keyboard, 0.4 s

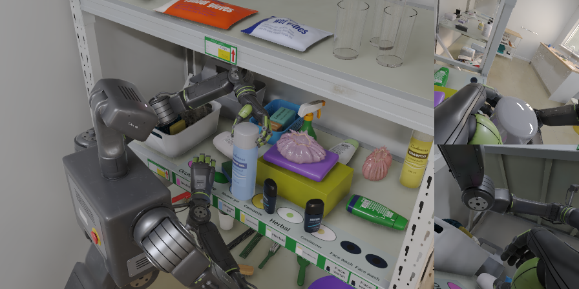R -66 977 1241, 4 41 91, 4 -91 41, 29, tips 15 25 124, 21 69 125, 4 69 125, -12 70 122, -28 72 109. L 80 788 1146, -41 51 -76, -88 -2 47, 62, tips 14 -9 125, 21 -85 125, 4 -87 125, -13 -83 122, -28 -81 109. Base. Camera 1065, 0 58 81, 100 1 0

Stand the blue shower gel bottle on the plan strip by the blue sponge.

R> w1 L> a5 f32 w66 q2 x15
